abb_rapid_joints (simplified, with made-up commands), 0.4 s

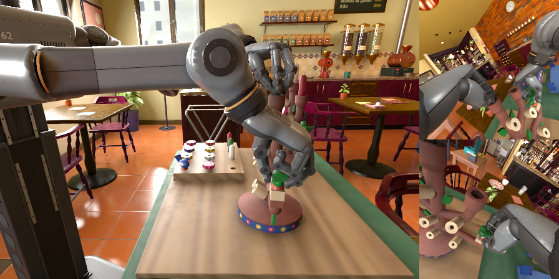R joints 70 20 -52 48 59 -55 27, 777 -34 182, -6 17 -98, 97 25 -2, 16, tips 17 30 123, 25 64 124, 6 61 124, -14 42 56. L joints 46 38 -31 92 41 -44 25, 746 95 316, 41 -34 -85, -80 31 -51, 0, tips 16 -40 123, 24 -49 125, 6 -50 123, -13 -41 63. Torso joints 711. Base. Camera 824 -410 369, -41 86 -31, 91 42 -2
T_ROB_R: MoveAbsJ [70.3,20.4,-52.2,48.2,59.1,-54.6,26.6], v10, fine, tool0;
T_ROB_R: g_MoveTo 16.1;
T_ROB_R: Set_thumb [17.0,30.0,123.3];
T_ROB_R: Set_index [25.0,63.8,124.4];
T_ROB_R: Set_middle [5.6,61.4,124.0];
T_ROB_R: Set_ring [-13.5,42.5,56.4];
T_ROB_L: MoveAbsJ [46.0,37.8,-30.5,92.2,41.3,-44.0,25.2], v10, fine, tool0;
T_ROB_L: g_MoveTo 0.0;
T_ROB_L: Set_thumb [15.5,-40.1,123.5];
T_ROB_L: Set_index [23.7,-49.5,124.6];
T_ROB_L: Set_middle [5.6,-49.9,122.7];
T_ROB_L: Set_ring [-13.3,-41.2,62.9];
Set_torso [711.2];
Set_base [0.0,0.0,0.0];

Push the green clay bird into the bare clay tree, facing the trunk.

T_ROB_R: MoveAbsJ [70.8,19.6,-52.3,46.3,59.7,-54.4,25.8], v20, fine, tool0;
T_ROB_R: g_MoveTo 1.5;
T_ROB_R: Set_thumb [18.0,39.0,121.3];
T_ROB_R: Set_index [25.0,58.9,123.4];
T_ROB_R: Set_middle [5.6,57.4,123.0];
T_ROB_R: Set_ring [-13.3,41.7,56.9];
T_ROB_L: MoveAbsJ [46.2,37.4,-31.1,90.8,42.4,-44.1,24.7], v20, fine, tool0;
T_ROB_L: Set_thumb [16.4,-44.5,122.5];
T_ROB_L: Set_index [23.6,-46.6,123.3];
T_ROB_L: Set_middle [5.6,-47.9,123.8];
T_ROB_L: Set_ring [-13.3,-41.2,61.9];
Set_torso [710.4];
